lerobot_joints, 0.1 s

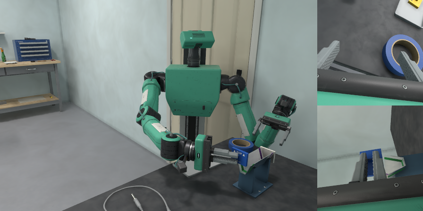R joints 73 -6 -45 31 -53 52 7, 835 162 950, 20 98 0, 1 0 -100, 11. L joints 13 20 33 135 65 -111 166, 470 359 870, 64 -47 -61, -52 -85 11, 110. Torso joints 470. Camera 1533 50 1327, -94 -17 -29, -18 98 -1
{"right_j1.pos": 73.0, "right_j2.pos": -5.6, "right_j3.pos": -45.0, "right_j4.pos": 31.0, "right_j5.pos": -53.4, "right_j6.pos": 51.9, "right_j7.pos": 7.2, "right_grip.pos": 10, "left_j1.pos": 13.1, "left_j2.pos": 19.7, "left_j3.pos": 33.2, "left_j4.pos": 134.5, "left_j5.pos": 64.6, "left_j6.pos": -110.6, "left_j7.pos": 166.1, "left_grip.pos": 100, "t1.pos": 470.3}

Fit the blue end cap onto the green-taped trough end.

{"right_j1.pos": 71.9, "right_j2.pos": -6.6, "right_j3.pos": -44.5, "right_j4.pos": 29.0, "right_j5.pos": -52.9, "right_j6.pos": 52.4, "right_j7.pos": 4.3, "right_grip.pos": 0, "left_j1.pos": 13.1, "left_j2.pos": 19.7, "left_j3.pos": 33.2, "left_j4.pos": 134.5, "left_j5.pos": 64.6, "left_j6.pos": -110.6, "left_j7.pos": 166.1, "left_grip.pos": 100, "t1.pos": 470.2}
